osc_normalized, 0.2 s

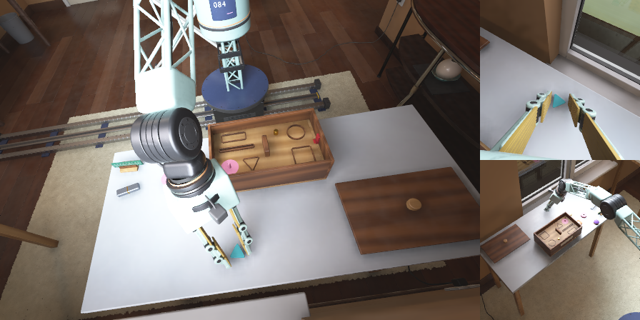R 1236 -87 775, 39 16 -91, 39 -92 0, 46. Camera 1353 -27 1363, -54 -2 -84, 13 99 -10

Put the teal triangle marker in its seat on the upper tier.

[0.001, -0.004, -0.003, 0.000, 0.000, 0.000, 0.70]
